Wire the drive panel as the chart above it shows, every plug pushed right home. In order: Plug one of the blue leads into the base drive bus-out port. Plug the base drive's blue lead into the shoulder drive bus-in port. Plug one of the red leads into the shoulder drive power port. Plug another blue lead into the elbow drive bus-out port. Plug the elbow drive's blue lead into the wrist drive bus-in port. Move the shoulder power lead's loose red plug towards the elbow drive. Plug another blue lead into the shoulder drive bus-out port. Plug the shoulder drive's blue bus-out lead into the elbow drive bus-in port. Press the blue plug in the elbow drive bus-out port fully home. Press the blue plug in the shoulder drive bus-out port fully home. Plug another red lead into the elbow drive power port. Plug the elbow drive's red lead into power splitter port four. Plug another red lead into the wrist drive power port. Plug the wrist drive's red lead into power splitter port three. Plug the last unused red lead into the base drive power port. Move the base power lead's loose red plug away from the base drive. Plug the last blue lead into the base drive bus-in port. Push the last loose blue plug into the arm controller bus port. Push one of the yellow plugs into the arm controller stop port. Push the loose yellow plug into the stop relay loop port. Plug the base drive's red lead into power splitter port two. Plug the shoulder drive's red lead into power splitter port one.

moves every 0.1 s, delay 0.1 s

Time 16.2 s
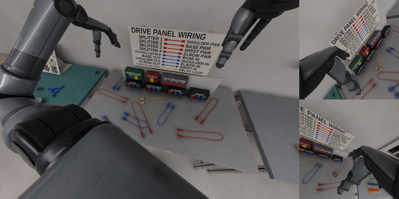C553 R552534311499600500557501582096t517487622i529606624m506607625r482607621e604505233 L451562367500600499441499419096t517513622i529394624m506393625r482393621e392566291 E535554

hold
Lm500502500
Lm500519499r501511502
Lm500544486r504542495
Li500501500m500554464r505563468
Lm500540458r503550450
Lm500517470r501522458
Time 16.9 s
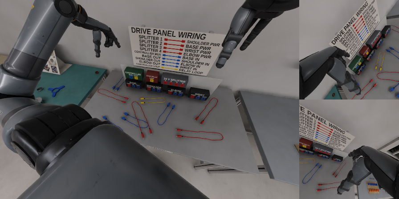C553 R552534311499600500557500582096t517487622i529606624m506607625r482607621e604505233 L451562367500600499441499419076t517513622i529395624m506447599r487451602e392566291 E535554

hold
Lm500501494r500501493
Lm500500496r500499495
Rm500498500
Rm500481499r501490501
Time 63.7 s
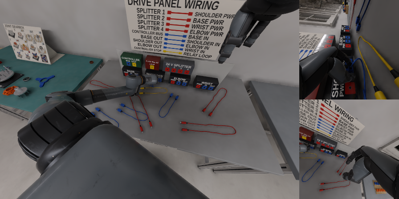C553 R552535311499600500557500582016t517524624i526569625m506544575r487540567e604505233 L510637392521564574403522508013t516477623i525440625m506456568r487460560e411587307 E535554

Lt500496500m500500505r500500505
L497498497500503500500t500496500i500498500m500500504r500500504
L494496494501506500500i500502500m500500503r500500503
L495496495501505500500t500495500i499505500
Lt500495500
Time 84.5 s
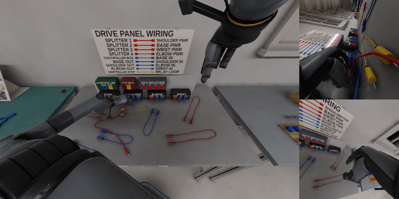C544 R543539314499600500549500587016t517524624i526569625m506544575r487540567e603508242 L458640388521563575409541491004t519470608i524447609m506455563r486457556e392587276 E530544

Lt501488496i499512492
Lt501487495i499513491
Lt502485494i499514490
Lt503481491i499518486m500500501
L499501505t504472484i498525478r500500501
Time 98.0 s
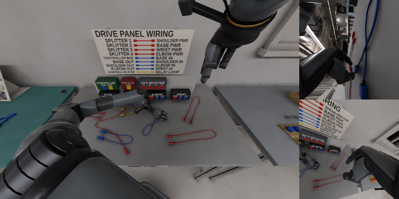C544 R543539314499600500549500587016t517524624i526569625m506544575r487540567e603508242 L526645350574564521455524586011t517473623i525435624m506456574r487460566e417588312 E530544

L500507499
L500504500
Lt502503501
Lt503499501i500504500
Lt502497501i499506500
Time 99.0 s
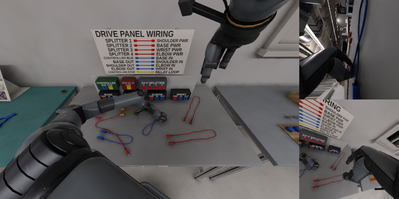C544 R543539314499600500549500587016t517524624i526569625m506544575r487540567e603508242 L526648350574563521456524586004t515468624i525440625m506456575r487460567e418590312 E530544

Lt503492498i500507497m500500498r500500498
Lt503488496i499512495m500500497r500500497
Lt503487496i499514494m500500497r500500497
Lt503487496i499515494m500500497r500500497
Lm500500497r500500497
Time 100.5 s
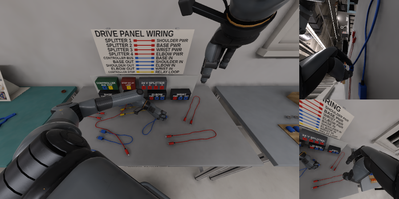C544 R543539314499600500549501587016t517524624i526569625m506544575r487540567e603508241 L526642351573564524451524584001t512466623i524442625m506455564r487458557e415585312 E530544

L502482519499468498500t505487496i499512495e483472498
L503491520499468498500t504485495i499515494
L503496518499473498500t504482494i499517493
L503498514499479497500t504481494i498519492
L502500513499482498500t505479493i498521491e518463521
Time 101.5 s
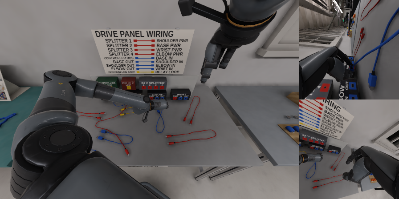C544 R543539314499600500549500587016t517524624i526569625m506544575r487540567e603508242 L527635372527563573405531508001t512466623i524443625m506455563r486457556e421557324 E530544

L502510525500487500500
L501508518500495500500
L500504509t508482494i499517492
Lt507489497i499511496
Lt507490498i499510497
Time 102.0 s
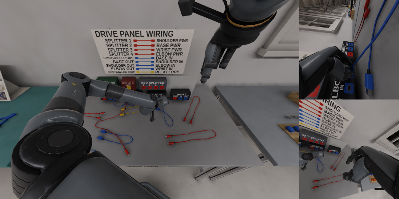C544 R543539314499600500549500587016t517524624i526569625m506544575r487540567e603508241 L526639384510563577406531486001t512466623i524443625m506455563r486457556e429561328 E530544

hold
Li499511496
Lt503489497
hold
L500500500500501501500e503495502
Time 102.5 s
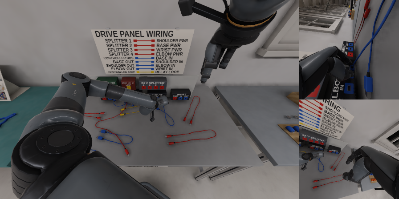C544 R543539314499600500549501587016t517524624i526569625m506544575r487540567e603508242 L526639384510563577406531487003t516467624i525442625m506455563r486457556e429561328 E530544

L500499503500502504500e511483506
L499497507501503505500e513477507
L499497507501502504500t503488497e508485504
L499499506t503489497e503494502
L500499506
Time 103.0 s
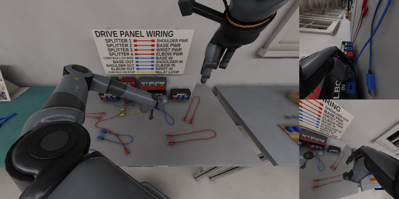C544 R543539314499600500549501587016t517524624i526569625m506544575r487540567e603509242 L526639386509562578404526490003t515467624i525442625m506455563r486457556e432554330 E530544

L500500505
L499499505t503487496i499512495
Lt503484495i499514495
Lt503482494i499515494
Lt504479493i499517493
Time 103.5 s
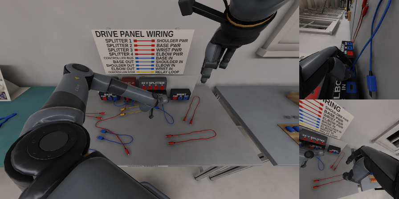C544 R543539314499600500549500587016t517524624i526569625m506544575r487540567e603508242 L526638387509563577404526490003t515468624i524443625m506455563r486457556e433554331 E530544

Lt504477492i498520491
Lt505477491i498521490
hold
hold
hold
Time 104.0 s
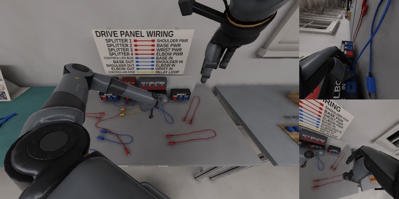C544 R543539314499600500549500587016t517524624i526569625m506544575r487540567e603508242 L526638387509563577404526490002t513467623i524443624m506455563r486457556e433554331 E530544

hold
hold
L500500501
L500500498
L501500496
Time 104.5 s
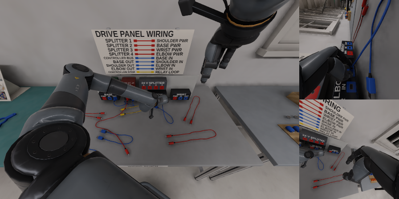C544 R543539314499600500549500587016t517524624i526569625m506544575r487540567e603508242 L526638387509563578404526490001t512466623i524443624m506455563r486457556e433554330 E530544

L500500495t508484495i499514494
L500500496t507490498i499509497
Lt507489498
hold
hold
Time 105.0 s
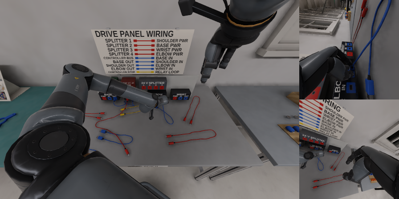C544 R543539314499600500549500587016t517524624i526569625m506544575r487540567e603508242 L526638385509562578404526490003t515467624i525442625m506455563r486457556e433554330 E530544

hold
L501500500499498500500e511491504
L500500502499497500500e521481507
L500498506t503488496i499512495e516486505
L500499508t503489497i499511496e507494502
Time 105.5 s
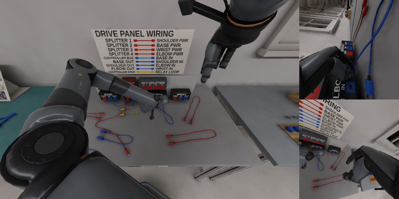C544 R543539314499600500549500587016t517524624i526569625m506544575r487540567e603509242 L526639386507563577404526487003t516467624i525441625m506455563r486457556e437550331 E530544

L499501505
hold
L500500502t503486496i499513495
Lt503484495i499515494
Lt503479492i498520491m500500501r500500501
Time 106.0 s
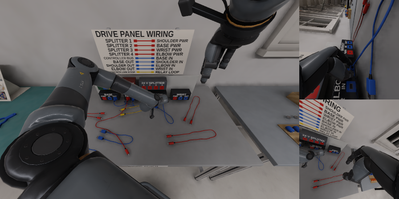C544 R543539314499600500549500587016t517524624i526569625m506544575r487540567e603509242 L526638388507563577404526487003t515467624i525442625m506455563r486457556e439549332 E530544

L500500505t506467485i498531483
L500499508t509457476i497540473
L500499512
L500500515
L501500518i497540473
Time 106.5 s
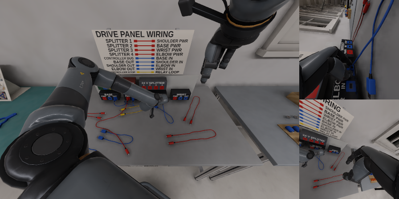C544 R543539314499600500549500587016t517524624i526569625m506544575r487540567e604509243 L526639389507564577404526487000t513465623i524443625m506455564r486457557e439549333 E530544

L501500518t510458477m500500499
hold
L500500516502499500500
hold
hold
L501500507t510460479i497537476r500500499
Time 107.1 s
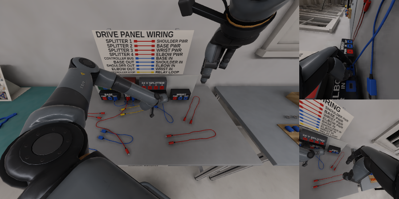C543 R543539314499600500549500587016t517524624i526569625m506544575r487540567e604509243 L526639391507564577404526487000t513465623i524443624m506455563r486457557e440549334 E530544

L501501501t507471488i498527486
L502501500t502490497i499510496r500499500
L501500500t501500500i500499500r500500501
L501500500t501501500
Lt501501500i500498500
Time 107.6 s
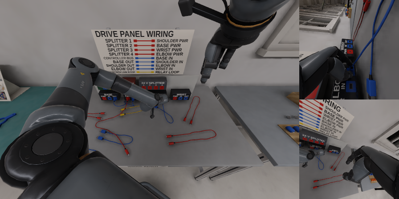C544 R543539314499600500549500587016t517524624i526569625m506544575r487540567e603508242 L526639389506563578404526487004t512468623i525442625m506455563r486457557e439549332 E530544

Li500498500
Lt501505500i500494500m500500502r500501501
Lt503505500m500501506r500501505
Lt504504500m500500506r500502506
Lt503500500m500500506r500501506
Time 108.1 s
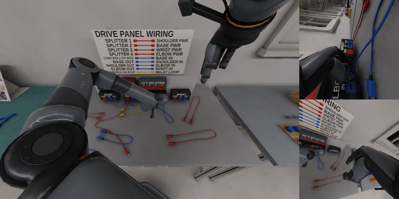C544 R543539314499600500549501587016t517524624i526569625m506544575r487540567e603508242 L526639389506563578404526487011t514473623i525436625m506456567r487458560e439549332 E530544

Lm500500505r500501504
L500501498500502502500t501499500m500501505r500500503e509492502
L500501497499503504500t501497500i500502500r500500502e514482502
L501499498t501495500i500504500
Lt500496500
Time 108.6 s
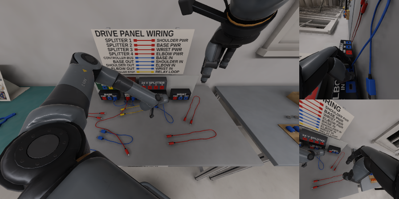C544 R543539314499600500549501587016t517524624i526569625m506544575r487540567e603508242 L526638388506563577403523489009t517471623i525436625m506456574r487459566e442545333 E530544

Lt500501500i500504500
Li500504500
Li499504500
Li499505500
Lt501495499i500504499
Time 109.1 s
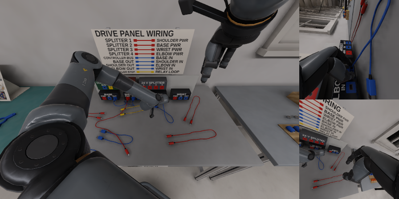C544 R543539314499600500549500587016t517524624i526569625m506544575r487540567e603508242 L526638388506564577403523489007t517472624i524442625m506456575r487459567e443544333 E530544

Lt501487497i499510496m500500498r500500498
Lt502480494i499515492m500500497r500500497
Lt502481494i499516492m500500497r500500497
Lt503480494i499517492m500500497r500500497
Lm500500497r500500497
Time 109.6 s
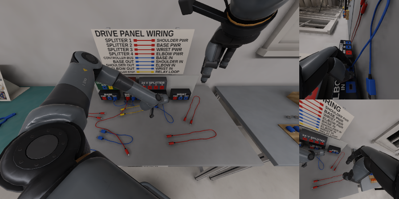C544 R543539314499600500549500587016t517524624i526569625m506544575r487540567e603508242 L526639388506564577403523489003t516469623i524444624m506456571r487459563e443544333 E530544

Lm500500497r500500497
Lm500500497r500500497
Lt504477492i498521490m500500497
L501499503t506464483i497533480m500500497r500499498
L501499506t508459478i497538474r500499498
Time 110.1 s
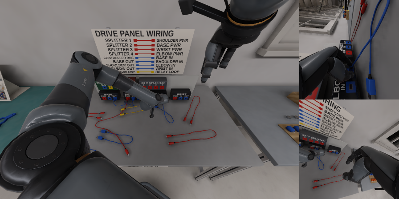C544 R543539314499600500549500587016t517524624i526569625m506544575r487540567e603508242 L526639388506564577403523489003t515469623i524444624m506456567r487459559e443544333 E530544

L501499510t508458478m500499498
L501500513r500499499
L501500516r500499499
L501500517502500500500m500500499
hold
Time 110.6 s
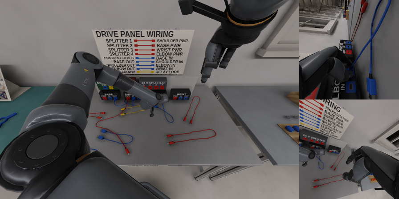C544 R543539314499600500549500587016t517524624i526569625m506544575r487540567e603508243 L526638391506564577403523489001t512467623i524445624m506455564r486458557e444545334 E530544

hold
L500500509
hold
Lt511458476i497539472
L501500510t512456475i497540470
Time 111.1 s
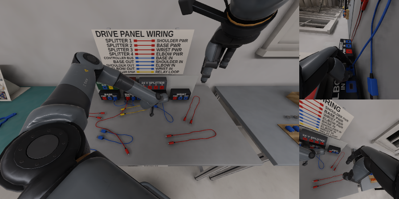C544 R543539314499600500549500587016t517524624i526569625m506544575r487540567e603508243 L526639392506564577403523489000t511467622i524445624m506455563r486457557e444545334 E530544

hold
L502499510
hold
hold
L501500505t506476491i498523488
L501500500t499500500i500501500
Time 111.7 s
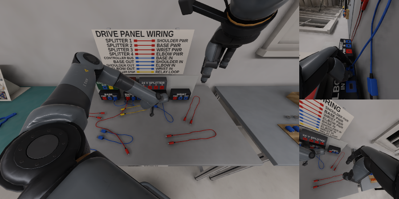C544 R543539314499600500549500587016t517524624i526569625m506544575r487540567e603508242 L526639392506564577403523489000t511467622i524445624m506455563r486457557e444545334 E530544

L501501499t500501500i500499500
L501500499t501501500i500498500e505497501
L501498497t501500500i500498500e508492501
L501495493t501501500i500498500e509486500
L502492487499501500500t503503500i500494500m500501504r500501504e523471499
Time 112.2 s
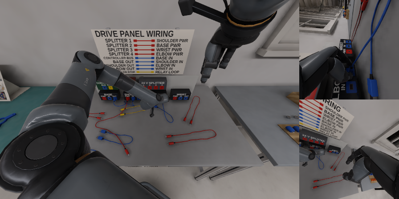C544 R543539314499600500549500587016t517524624i526569625m506544575r487540567e603508242 L527639390506563577403523489006t510471623i524442624m506455563r486457557e445544333 E530544

L502490484t505501500i500496500m500500506r500501505e551456496
L498485480500501501500t507506501i501492501m500501507r500502506e545456492
L494482474501502501500m500500506r500501505e507471492
L487480466500508500500t502503501i501495501m500500505r500501504e463484492
L480476461500515500500r500500503e435493488
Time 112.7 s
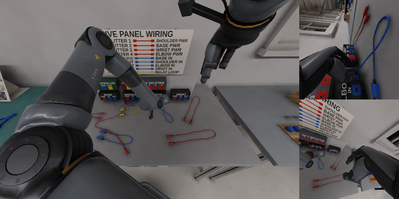C544 R543539314499600500549501587016t517524624i526569625m506544575r487540567e602509242 L526632381508563577403522492015t517476623i525434625m506457571r487460563e457527331 E530544

R495499501 L476473459500519500500t499499500i500499500m500500502e417499478
L477471459501521499500e412507467
R501500499 L480474463501520499500e421513461
L483477468501518500500e435515458
L485481475501513500500e452513462
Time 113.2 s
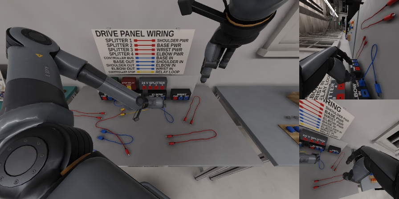C544 R543539314499600500549500587016t517524624i526569625m506544575r487540567e604508242 L516619359532563570405523523016t517476624i525432625m506456575r487460566e419527317 E530544

R501500500 L488486481500508500500e468510470
L493492489500504500500
L498498496500502500500
hold
hold
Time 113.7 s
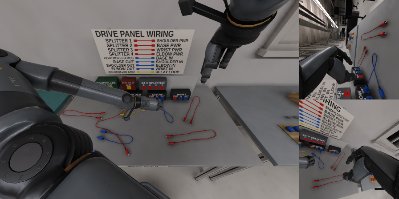C544 R543539314499600500549500587016t517524624i526569625m506544575r487540567e604508242 L512613350542563566409522536016t517476624i525432625m506456575r487460566e404531305 E530544

hold
hold
L500499499500501500500
L502499498500502500500
L505500498499503501500
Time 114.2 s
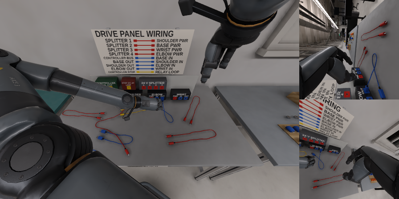C544 R543539314499600500549500587016t517524624i526569625m506544575r487540567e603508242 L512613350542563565410522537016t517476624i525432625m506456575r487460566e404531305 E530544

L507500497499504501500
L508499496499504500500
L509499494499505500500e502504504
L511499492499506501500e502505505
L512499492499507501500
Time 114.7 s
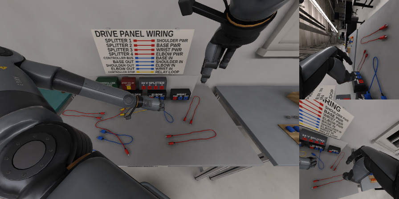C544 R543539314499600500549500587016t517524624i526569625m506544575r487540567e603508242 L515613348546564561413522543016t517476624i525432625m506456575r487460566e405531307 E530544

L514499491499508501500
L515499489498508501500
L516499488498508500500e503510508
L516498488498508500500e502513508
L515498488498508501500e501515507
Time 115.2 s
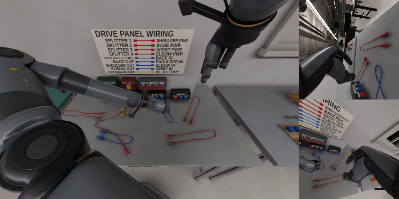C544 R543539314499600500549500587016t517524624i526569625m506544575r487540567e603508242 L523612342553567552419522554016t517476624i525432625m506456575r487460566e407535311 E530544

Re500501500 L515496489499507501500e501516506
Re500499500 L515495489499506500500e501518505
Re500498500 L514494491498505500500e500519505
L512493493498504500500e498521503
L510491497e498522501
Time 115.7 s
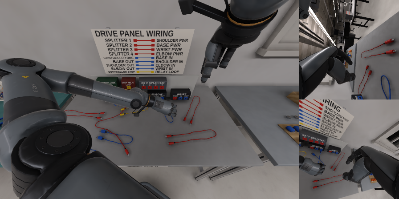C544 R543539314499600500549500587016t517524624i526569625m506544575r487540567e603508241 L531611336558569543426523563016t517476624i525432625m506456575r487460566e408543314 E530544

L508489501e496521499
L504487505500498499500e494522496
Re500500500 L500487509500495499500e492523493
L496486514501493499500e491522490
L491485518501492499500e490521488
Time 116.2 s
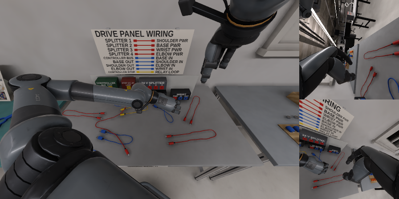C544 R543539314499600500549501587016t517524624i526569625m506544575r487540567e603508241 L535605337558570543425524562016t517476624i525432625m506456575r487460566e405555312 E530544

L486485522501490500500e489519486
L481484526502487500500e487518483
L476484529502485500500e486516481
L471485530502484500500e488517480
L467486530502484500500e488514479
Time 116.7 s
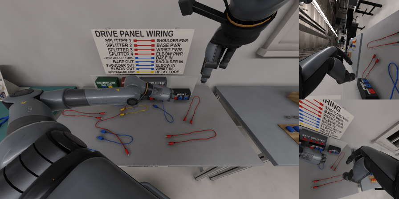C544 R543539314499600500549501587016t517524624i526569625m506544575r487540567e603508241 L526597350548569555414524545016t517476624i525432625m506456575r487460566e399565304 E530544

L463486530502483501500e487512478
L460486529502482501500
L459487527502482501500
L458487524503483501500e490505479
L458487521503484502500e491503480
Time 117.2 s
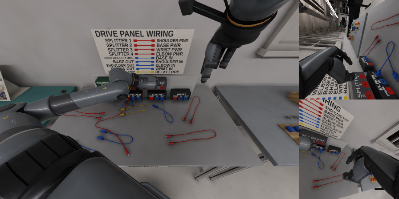C544 R543539314499600500549501587016t517524624i526569625m506544575r487540567e603508241 L505589366527567569404522517016t517476624i525432625m506456575r487460566e393570293 E530544

L460488518502485502500e492501482
L463489516502486501500e493500484
L467490513503487501500e494500485
L472491509502489502500e495499488
L476492507502491502500e496499490
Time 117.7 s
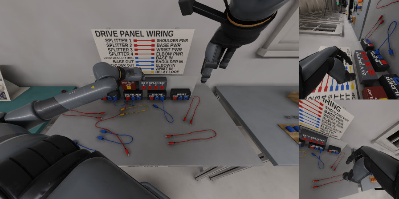C544 R543539314499600500549501587016t517524624i526569625m506544575r487540567e603508241 L483583376506565576402520492016t517476624i525432625m506456575r487460566e388570283 E530544

L482494505502493501500e497499492
L487495503501495501500
L493497502
hold
L500500500
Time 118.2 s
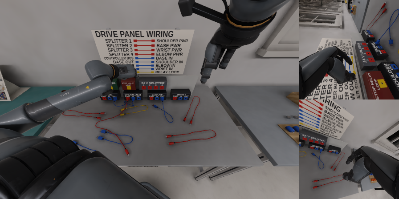C544 R543539314499600500549500587016t517524624i526569625m506544575r487540567e603508242 L473581379496563577403518481016t517476624i525432625m506456575r487460566e387570279 E530544

hold
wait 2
B500500495
B500500485
B500500473
R502500499 L502500500 B500500463
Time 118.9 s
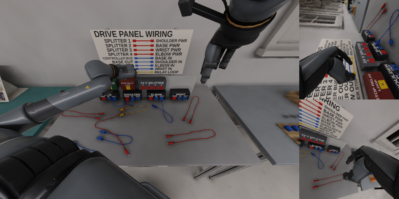C544 R543539314499600500549500587016t517524624i526569625m506544575r487540567e604508241 L473581379496563578403518481016t517476624i525432625m506456575r487460566e387570279 E530544

B500500455
L502499499 B500500447
L502499499 B500500440
B500500433
L501500500 B500500428
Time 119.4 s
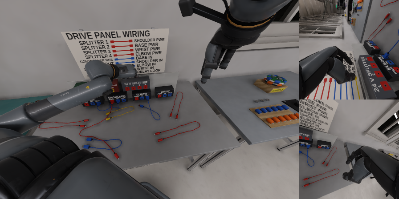C544 R543539314499600500549501587016t517524624i526569625m506544575r487540567e603508241 L473580379496563578403518481016t517476624i525432625m506456575r487460566e387570279 E530544

R502500499 B500500423
B500500420
B500500418
B500500418
B500500418
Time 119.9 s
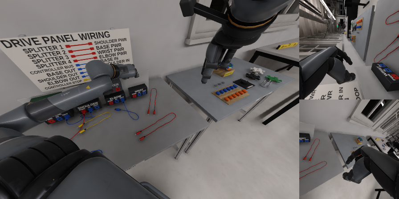C544 R544539314499600500549501587016t517524624i526569625m506544575r487540567e604508241 L474581379496563577403518481016t517476624i525432625m506456575r487460566e387570279 E530544

B500500420
B500500423
B500500428
B500500434
R499499500 B500500441
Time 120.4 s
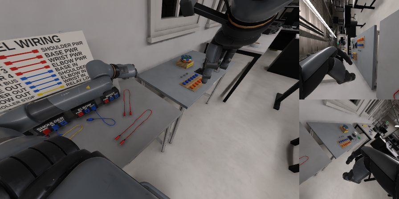C544 R544539314499600500549501587016t517524624i526569625m506544575r487540567e603508241 L474581379496563577403518481016t517476624i525432625m506456575r487460566e387570279 E530544

B501500448
L499500500 B501500457
L499500500 B500500466
R499500500 L498500500 B500500476
L498500499 B500500486
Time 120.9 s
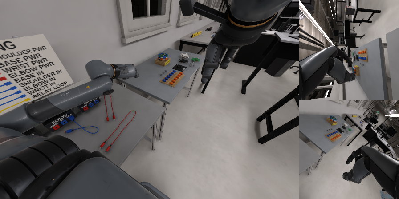C544 R544539314499600500549501587016t517524624i526569625m506544575r487540567e603508241 L473581379496563577403517481016t517476624i525432625m506456575r487460566e387570279 E530544

R498500500 L498500499 B501500495
B506500499
B516500500
B526500499
B535500497
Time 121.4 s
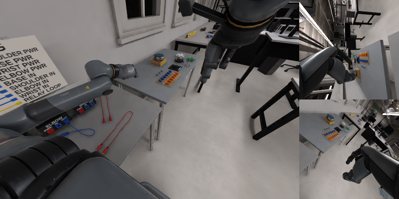C543 R543539314499600500549500587016t517524624i526569625m506544575r487540567e604509243 L473580379496563578403518481016t517476624i525432625m506456575r487460566e388570280 E530544

B544500495
B552500495
B558500495
B563500494
B566500494
